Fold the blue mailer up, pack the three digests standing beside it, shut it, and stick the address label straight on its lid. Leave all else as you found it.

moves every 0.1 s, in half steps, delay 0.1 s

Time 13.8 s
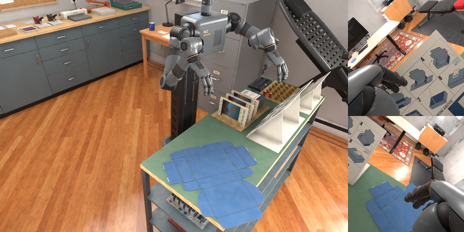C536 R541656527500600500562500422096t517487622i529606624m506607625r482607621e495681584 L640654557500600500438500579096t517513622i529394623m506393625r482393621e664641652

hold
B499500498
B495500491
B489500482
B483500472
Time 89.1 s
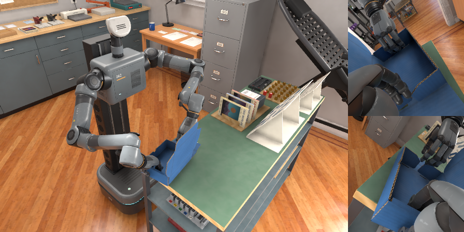C536 R476723442500600500569500572004t516539622i524557624m506561623r486566620e391694470 L517716491500600500546500589045t517484623i526423625m506422624r485422621e539663600

hold
R499504497503500497500 L500488500
R499508496508500494500 L500468500e503476499
R500512500508498496500 L492456504498496499500e504470506
R499512510503494499500 L480458510498490499500e504482518
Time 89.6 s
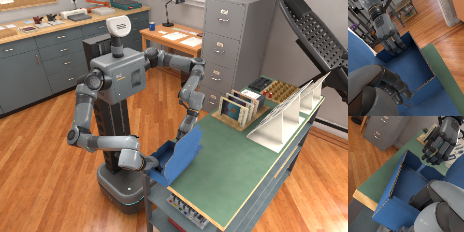C536 R476724441502600504569495573004t517539622i524557624m506561623r486564620e391695470 L517711491500600500545500589045t517484623i526422625m506422624r485422621e540659600

R499508521500488500500 L459470514494478498500e504490525
R500500525498484499500 L435482510488464498500e502502524
R499498527498482499500 L416492505485456499500
R499500529498480499500 L405496500481452500500
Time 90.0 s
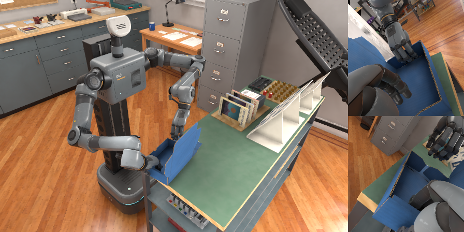C536 R476725446502600504560496580004t517539622i524558624m506560623r486563619e391695471 L504706493502600493522507597045t517484623i526422625m506422624r485422621e540660604

R501502530500480500500 L406496491479450499500
R501500528499482502500 L410496486479450499500
R501500528498482499500 L412498485481448500500
R499500529498480499500e499496496 L415498482482448498500
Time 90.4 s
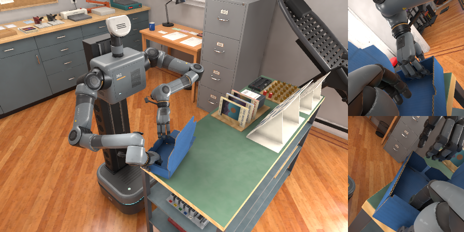C536 R476725453502600503548496587004t517539622i524558624m506560623r486562619e392695471 L484705490507598480485521596045t517484623i526422625m506422624r485422621e535674594

R499500529499480502500e495486490 L417498478480450495500
R501498530500482500500t503527487i499482492e497486491 L419500472480450495500
R502500526500484500500 L428504463483454494500
R500504519498488499500 L442510453485462493500
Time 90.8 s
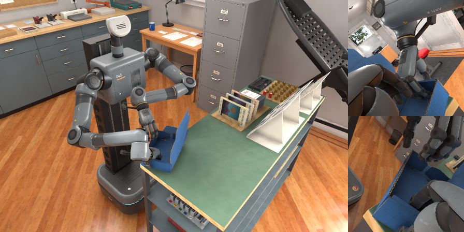C536 R476726458501600503537497593004t517539622i524558624m506560623r486562619e392693469 L469705485517594471456534583045t517484623i526422625m506422624r485422621e524682576

R501504511498492499500 L452518442486470491500e421506423
L459522433488478492500e425498435
L465524429489482490500e427492442
L467528428491484490500e428476444
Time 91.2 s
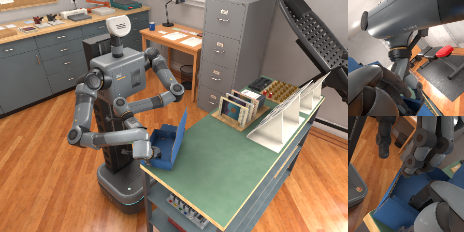C536 R476726460501600502533498595004t517539622i524558624m506560623r486562619e392694470 L459709470531589466441546566045t517484623i526422625m506422624r485422621e502683556

L480520447494490494500e450474460
L493506477496496499500e480488485
Le499496497
R501500503
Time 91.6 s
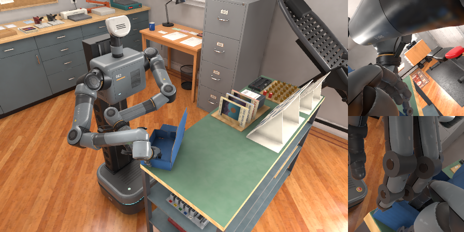C536 R476726460501600502533497595004t517539622i524558624m506560623r486562619e392694470 L456712462535587465439549562045t517484623i526422625m506422624r485422621e496680550

hold
L501510496500498500500e497492495
L504524493498494499500e492486491
L504530493498494499500e491484489
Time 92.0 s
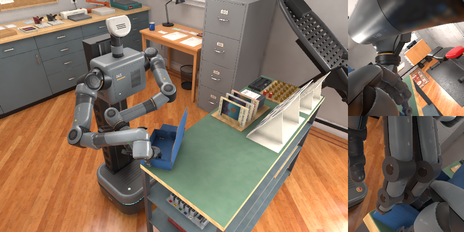C536 R476726460501600502533497595004t517539622i524558624m506560623r486562619e392694470 L457714462536587465438550560045t517484623i526422625m506422624r485422621e495678550

L501530496e495482490
R500504500 L500526500e498484493
R500510500t502527487 L502526501r500501500e497488495
R500516500 L504528499e501494498
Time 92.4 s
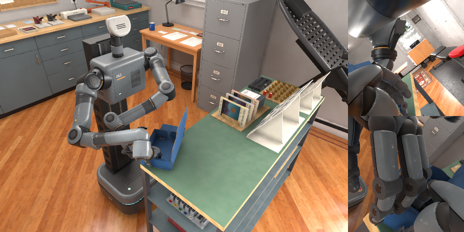C536 R476726460501600502533498594004t517539622i524557624m506560623r486562619e392694470 L457717462538586465438552559045t517484623i526422625m506422624r484419621e494675548

R500520500 L506532496r500505500e501496498
R501522498 Lr501508501e504500501
L508528494
Rt505530484i498481491m500493497r500499500 Lr501511501
